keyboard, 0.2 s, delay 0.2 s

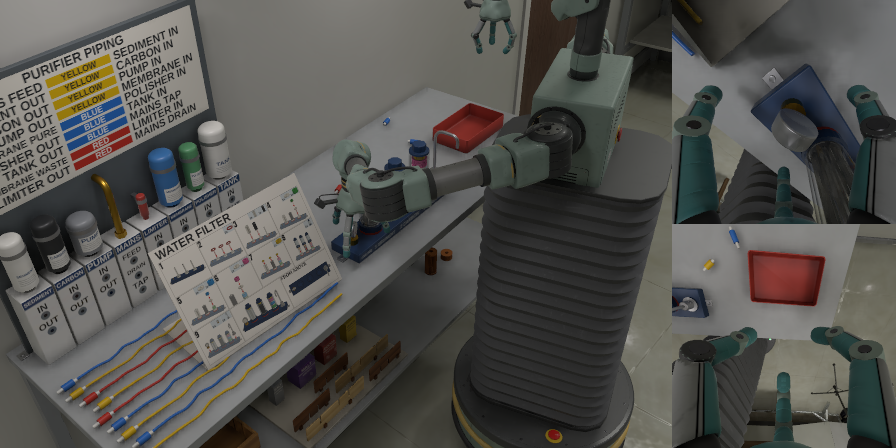R 416 890 2014, 0 100 0, 93 0 37, 70, tips 0 -43 147, 37 21 147, -37 21 146. L -17 1152 1468, 1 100 0, -65 1 76, 142, tips 0 83 146, 71 -41 147, -71 -41 146. Base. Camera 2017, -4 60 80, 100 6 0

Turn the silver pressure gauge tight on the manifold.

R> d1 s1 L> d1
